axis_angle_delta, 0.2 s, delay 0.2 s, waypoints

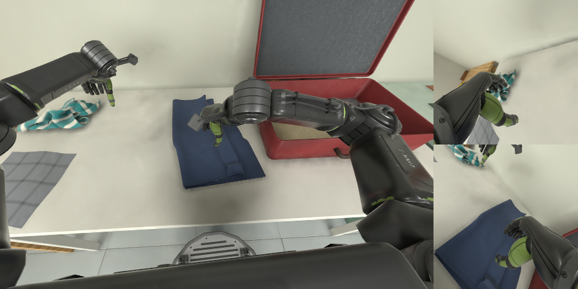R 418 -21 140, 3 7 -100, 92 40 6, 56, tips 15 13 124, 21 83 125, 4 85 125, -13 84 122, -28 86 109. L 657 375 142, 0 25 -97, -72 -67 -17, 72, tips 15 -3 124, 21 -91 126, 4 -91 126, -13 -91 122, -27 -89 109. Base. Head -6 52. Camera 98 -6 499, 62 -6 -79, -10 -100 0

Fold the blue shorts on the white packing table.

right position: -2.2 -1.8 -2.0; rotation: -0.80 -0.24 -0.55 14.7; gripper: 4.4; thumb: 0.1 1.0 -0.1; index: 0.0 -0.6 0.0; middle: 0.0 -0.3 0.0; ring: 0.0 -0.3 0.0; little: 0.0 -0.3 0.0
left position: 0.0 0.0 0.0; rotation: 0.08 0.95 -0.30 0.3; gripper: 7.3; index: 0.0 0.0 0.0; middle: 0.0 0.0 0.0; ring: 0.0 0.0 0.0; little: -0.1 -0.3 -0.1
base: 0.0 0.0 0.1
head: 0.2 0.0
